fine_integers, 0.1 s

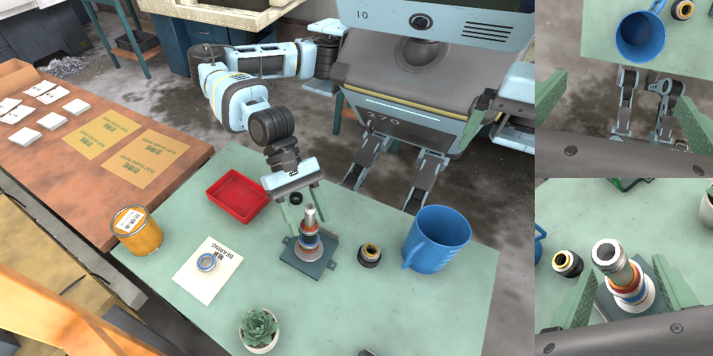R 548 -41 132, 34 63 -70, 88 -47 0, 57. L 383 199 306, 0 0 -100, 0 -100 0, 110. Base. Camera 823 114 625, -49 -45 -74, -59 80 -9
54801,-4059,13150,-22085,-13271,-9341,5742,38346,19933,30612,31413,19,1,11000,0,0,0

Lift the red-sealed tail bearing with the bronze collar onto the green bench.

54795,-4086,13161,-22083,-13273,-9350,4542,38356,19946,30610,31411,17,1,11000,-3,4,1
